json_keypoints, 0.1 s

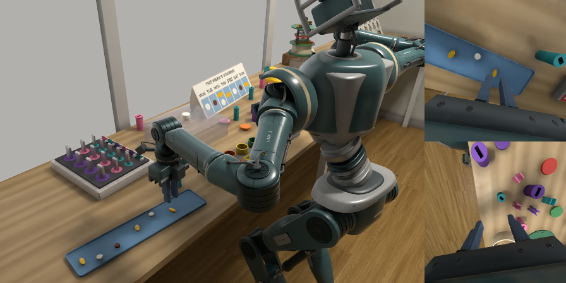R 301 -415 152, 0 0 -100, 94 34 0, 54. L 170 502 61, 1 -1 -100, 25 -97 1, 19. Base. Camera -516 896 685, 68 -54 -50, -62 -79 0
{"right": {"points": [301.1, -414.7, 271.6, 266.0, -427.4, 151.7, 335.4, -402.2, 151.5]}, "left": {"points": [169.7, 503.2, 180.6, 175.3, 483.7, 60.7, 165.6, 521.1, 60.4]}, "base": [0.0, 0.0, 0.000]}

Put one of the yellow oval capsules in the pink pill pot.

{"right": {"points": [301.0, -414.7, 271.7, 265.9, -427.4, 151.8, 335.4, -402.2, 151.5]}, "left": {"points": [168.9, 504.4, 176.8, 174.1, 485.0, 57.0, 164.2, 522.4, 56.7]}, "base": [-0.1, -0.2, 0.000]}
